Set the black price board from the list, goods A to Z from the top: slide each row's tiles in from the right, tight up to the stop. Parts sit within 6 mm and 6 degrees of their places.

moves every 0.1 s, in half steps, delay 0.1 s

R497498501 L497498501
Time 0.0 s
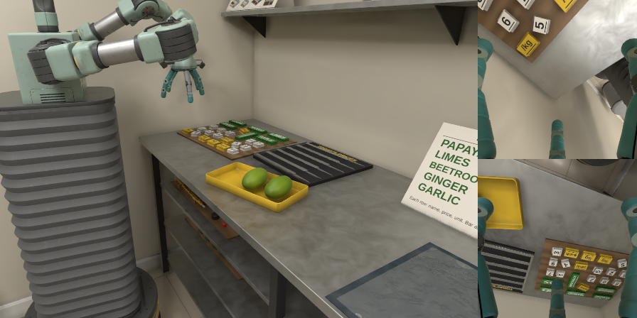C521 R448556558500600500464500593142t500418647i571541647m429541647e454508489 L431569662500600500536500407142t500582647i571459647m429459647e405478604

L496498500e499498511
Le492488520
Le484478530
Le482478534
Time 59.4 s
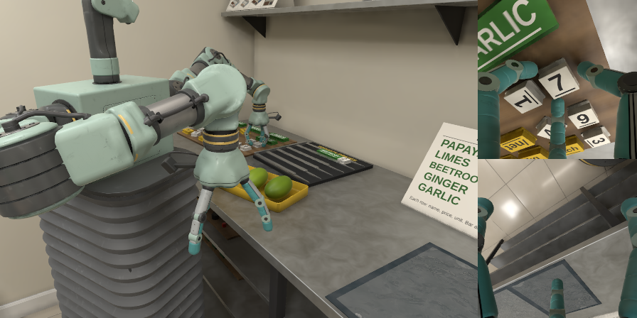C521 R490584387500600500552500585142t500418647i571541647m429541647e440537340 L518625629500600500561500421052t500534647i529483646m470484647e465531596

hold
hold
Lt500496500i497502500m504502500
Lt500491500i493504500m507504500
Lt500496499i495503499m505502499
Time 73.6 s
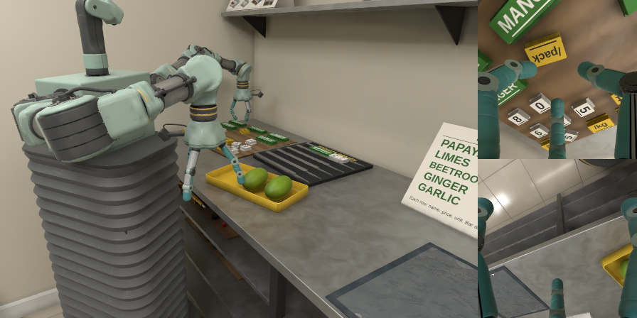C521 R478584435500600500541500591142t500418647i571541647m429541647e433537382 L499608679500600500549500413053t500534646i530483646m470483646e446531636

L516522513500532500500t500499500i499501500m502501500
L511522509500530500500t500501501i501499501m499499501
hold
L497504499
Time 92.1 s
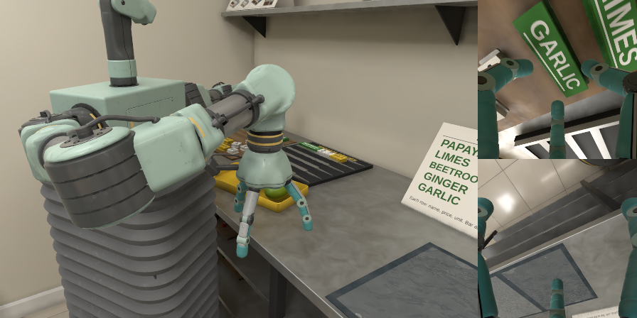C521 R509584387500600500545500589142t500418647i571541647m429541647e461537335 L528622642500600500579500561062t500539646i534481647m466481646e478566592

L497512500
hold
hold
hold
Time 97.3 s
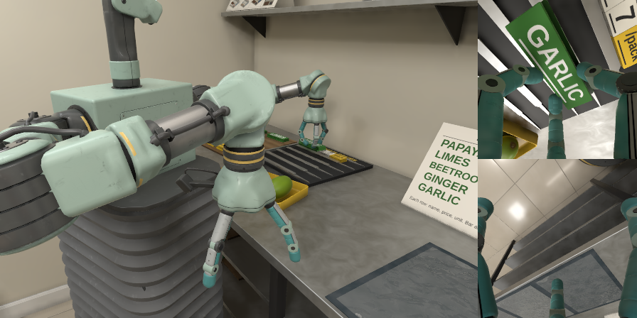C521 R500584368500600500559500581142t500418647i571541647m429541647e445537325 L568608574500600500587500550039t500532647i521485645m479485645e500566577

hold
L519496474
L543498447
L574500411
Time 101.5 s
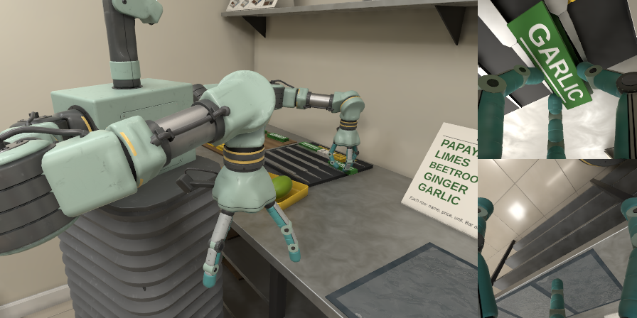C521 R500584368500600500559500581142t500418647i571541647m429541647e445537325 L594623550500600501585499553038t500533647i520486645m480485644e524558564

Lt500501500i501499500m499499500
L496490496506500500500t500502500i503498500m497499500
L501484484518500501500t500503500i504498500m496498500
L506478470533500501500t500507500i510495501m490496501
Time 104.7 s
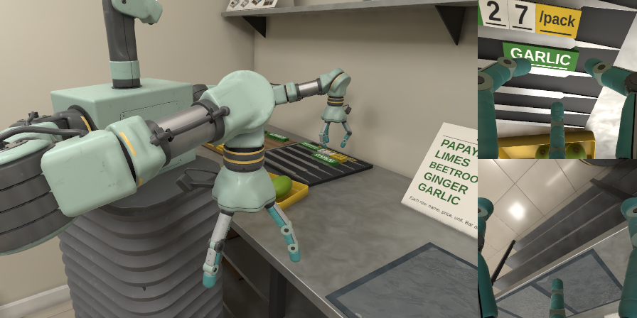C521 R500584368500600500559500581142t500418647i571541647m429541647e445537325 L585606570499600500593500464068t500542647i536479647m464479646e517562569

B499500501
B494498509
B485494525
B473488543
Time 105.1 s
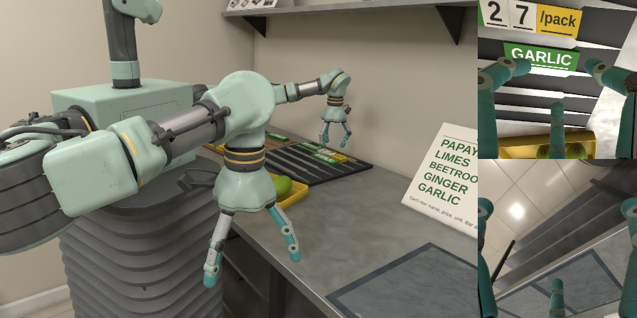C521 R500585368500600500559500581142t500418647i571541647m429541647e445537325 L585606571499600500594501465068t500542647i536479647m464479646e515562570

B464484558
B457481568
B455480572
L498496497 B456480570
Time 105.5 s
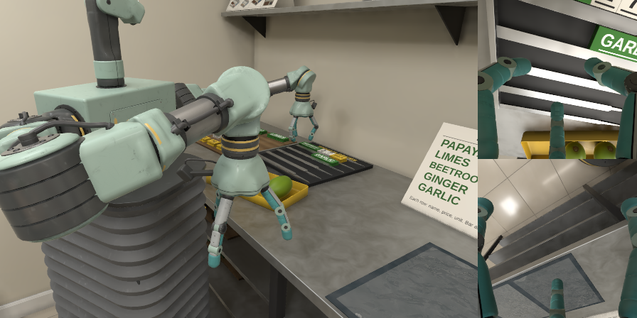C521 R496584385500600500544500590142t500418647i571541647m429541647e451537334 L545606599500600499598500481068t500542647i536479647m464479646e472562588

B462483562
B470487549
B481492531
hold
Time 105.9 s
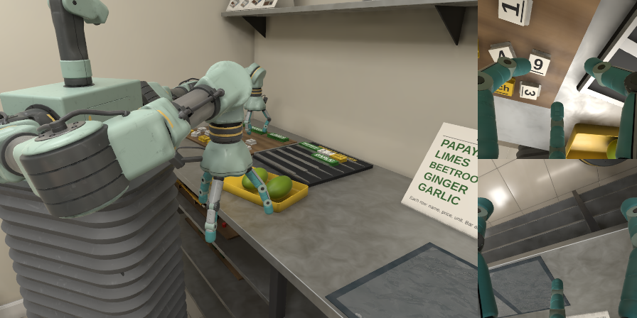C521 R491584400500600500529500596142t500418647i571541647m429541647e455538342 L506605619500600499600500497068t500542647i536479647m464479646e440562596

hold
hold
hold
hold
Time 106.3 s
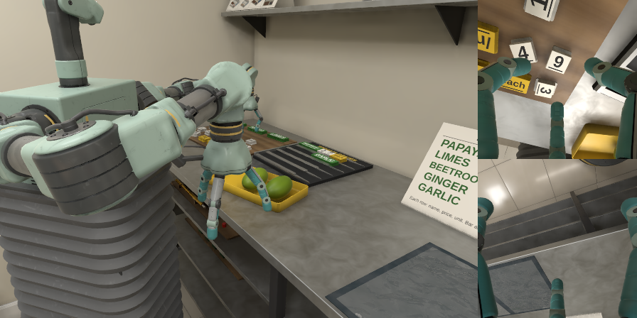C521 R492585401500600500528500596142t500418647i571541647m429541647e455537342 L504606620499600499600501498068t500542647i536479647m464479646e440562596

hold
hold
hold
hold
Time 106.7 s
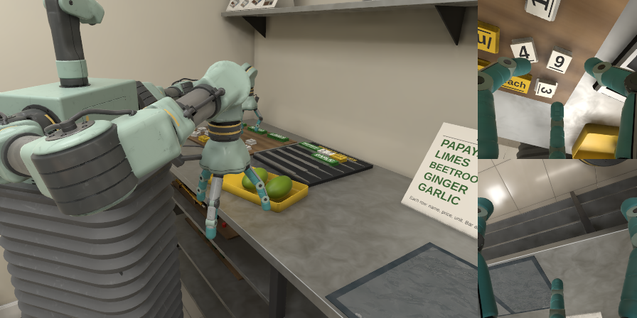C521 R491584401500600500528500596142t500418647i571541647m429541647e455537342 L503606620500600500600500498068t500542647i536479647m464479646e439562596

L480500483500516500500t500494499i496502500m504502500
L458504465500536500500
L435510450500560500500t500495500i496502500m504502500
L430514445502574499500t500496500i496502500m504503500
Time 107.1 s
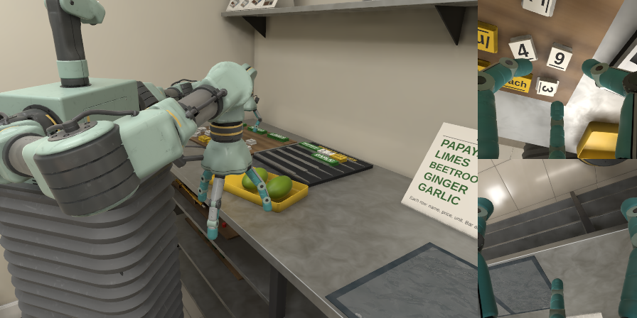C521 R492585401500600500528500596142t500418647i571541647m429541647e455537342 L500607617499600500599501486060t500537646i533481647m467480646e433565597

L439520450500584500500t500499500i498501500m501501500
L453522459500584500500t500495499i493504499m506504499
L471520474498572501500t500499500i498501500m501501500
L485514487498554501500t500495499i494504498m506504498
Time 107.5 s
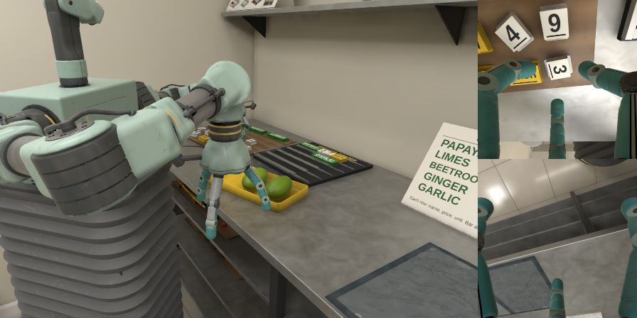C521 R491584401500600500528500596142t500418647i571541647m429541647e455537342 L491610609500600501584501445054t500535646i530483647m469482646e424568597

L494508496498530501500t500501501i502499501m499500501
Li502499501m499499501
Li503498501
Lt500501500
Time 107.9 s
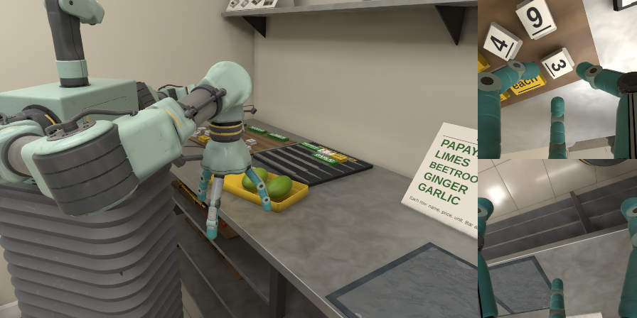C521 R492584401500600500528500596142t500418647i571541647m429541647e455537342 L489612608499600500568500427051t500534647i529483647m471483647e421569597

hold
L497498499
L496518497501500497500
L495538498
L493552499
L494552501
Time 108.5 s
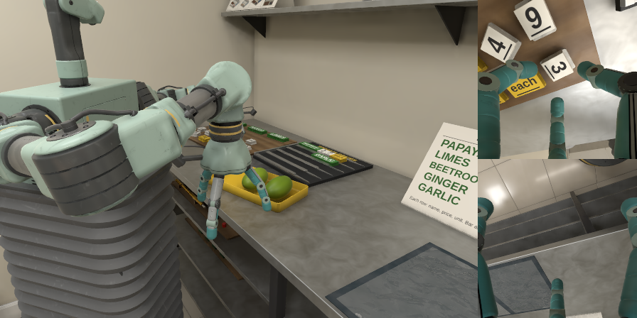C521 R492584401500600500528500596142t500418647i571541647m429541647e455537342 L489615607500600500568500427052t500534647i530483647m471483647e420570597

L496542500
L497528499
L497512499
hold
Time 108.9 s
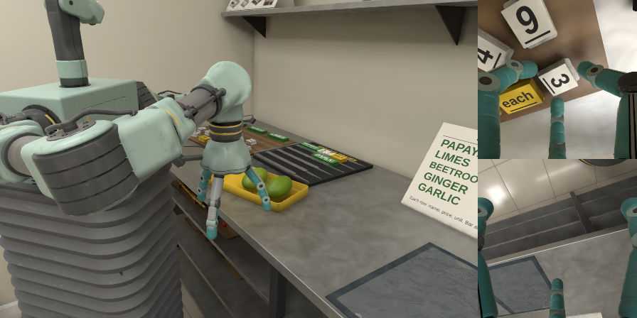C521 R492584401500600500528500596142t500418647i571541647m429541647e455537342 L488624608500600500568500427052t500534647i530483647m471483647e419575596

L496498497
hold
hold
Lt500496500i496502500m504502500
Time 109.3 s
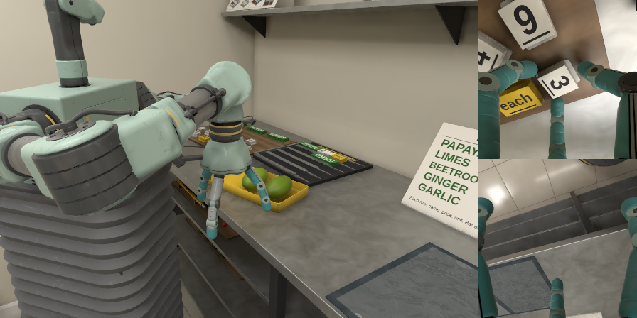C521 R492584401500600500528500596142t500418647i571541647m429541647e455537342 L488625608501600500568500427052t500534647i530483647m471483647e419575596

Lt500491500i493504500m507504500
Lt500496499i495503499m505503499
Lt500498500i498501500m502502500
Lt500499500i498501500m502501500
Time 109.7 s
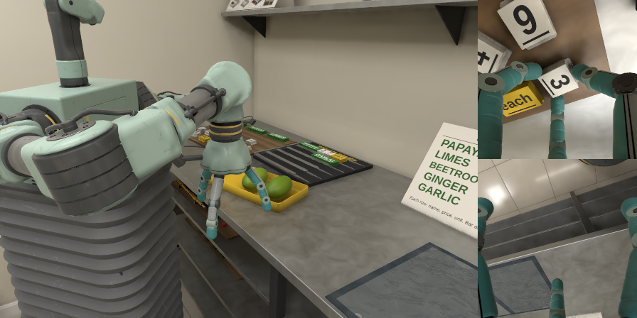C521 R492584401500600500528500596142t500418647i571541647m429541647e455537342 L488625608501600500568500427041t500528646i525486647m475486647e419575596

Lt500495499i494503498m506503498
Lt500492498i489506496m510505496
Lt500491497i488506495m512506495
L497494499
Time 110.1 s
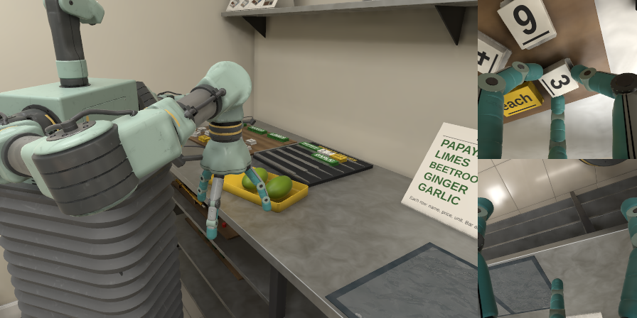C521 R492584401500600500528500596142t500418647i571541647m429541647e455537342 L488625608501600500568500427037t500525646i524487646m476487646e419575596

L497482499e507498501
L499466498500498500500t500493498e510492502
L505450493500482500500
L513442487500462500500
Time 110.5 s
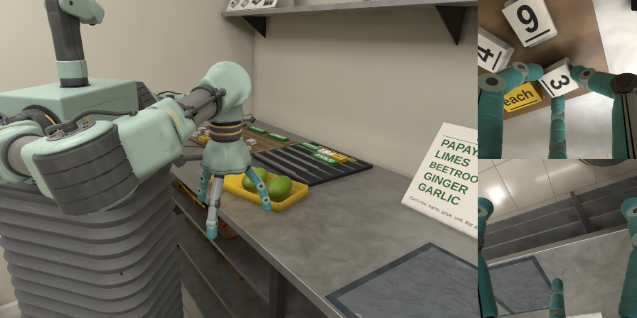C521 R492584401500600500528500596142t500418647i571541647m429541647e455537342 L488622608501600500569500427037t500525646i524487646m476487646e419575596

L525448479500432500500
L533456472500410500500
L541464466500396500500
L547468461500392500500e555478499
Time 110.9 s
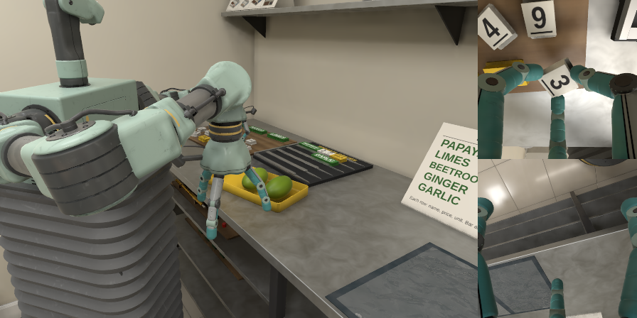C521 R492584401500600500528500596142t500418647i571541647m429541647e455537342 L494613603500600500595500469037t500525646i524487646m476487646e426572596

L555472457500390500500e559474497
L559474453500392500500e559462497
L553478458499408498500e554468496
L541484466499430498500
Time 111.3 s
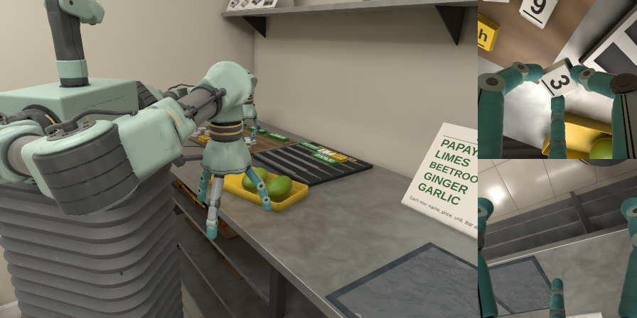C521 R492584401500600500528500596142t500418647i571541647m429541647e455537342 L505609596500600501595500532037t500525646i524487646m476487646e436566596

L523492479499458498500
L508494489
hold
hold
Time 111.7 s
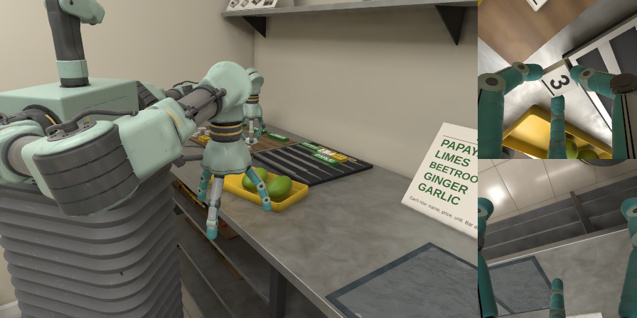C521 R492584401500600500528500596142t500418647i571541647m429541647e455537342 L508608593500600500587500549037t500525646i524487646m476487646e439565595

hold
B501500499
B507502490
B518506474
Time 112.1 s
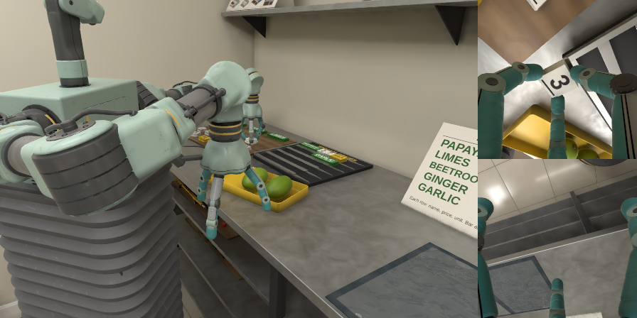C521 R492584400500600500528500596142t500418647i571541647m429541647e455537342 L508608593500600500588500548037t500525646i524487646m476487646e439565595

B532510456
B543513441
B550514432
B552515430
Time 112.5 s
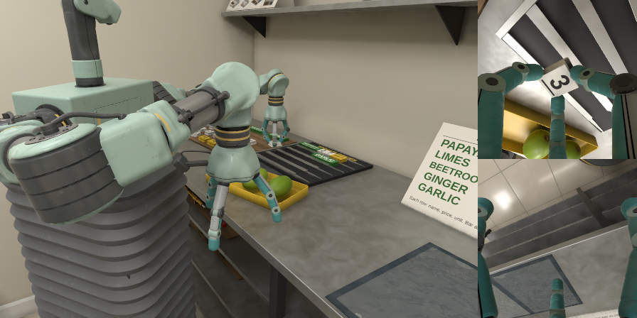C521 R497584389500600500540500591142t500418647i571541647m429541647e454537336 L538608578501600500593500537037t500525646i524487646m476487646e465565590

B548514435
Lt500493497i489504496m512504496 B539511446
B527508462
B513504481
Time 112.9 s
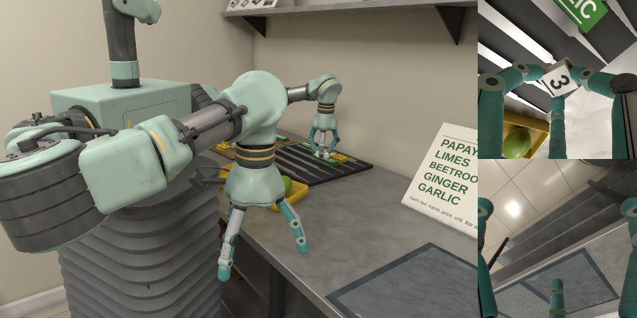C521 R504585371499600500555500583142t500418647i571541647m429541647e450537326 L576608550500600500598500520037t500525646i524486646m476487646e506565575

hold
hold
R496496501
hold
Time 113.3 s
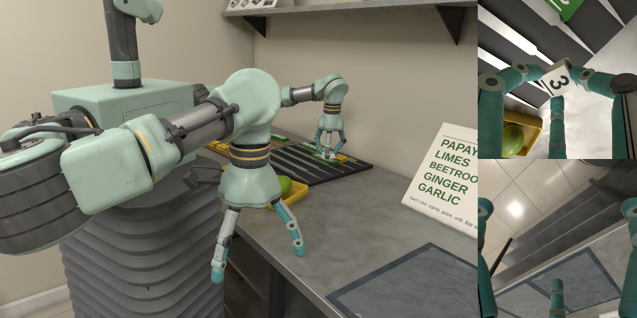C521 R502584370500600500557500582142t500418647i571541647m429541647e449537325 L577608548500600500598500519037t500524646i524486646m477486646e513565571

hold
hold
hold
hold
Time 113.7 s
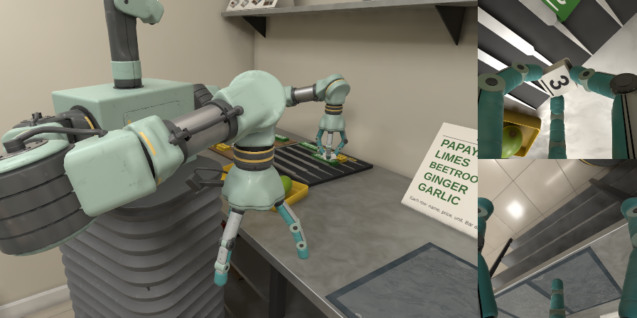C521 R503585369500600500557500582142t500418647i571541647m429541647e449537325 L579608547500600500598500519037t500524646i524486646m477486646e514565571

hold
hold
hold
L524500493500494500500
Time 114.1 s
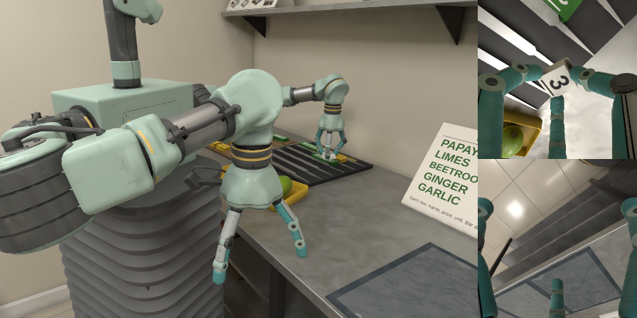C521 R503584369500600500557500582142t500418647i571541647m429541647e449537325 L578608548500600500598500519037t500524646i524486646m477486646e513565571

L555506488500484500500
L591512481500470500500
L606514479500460500500
L593512481500452497500e582392433
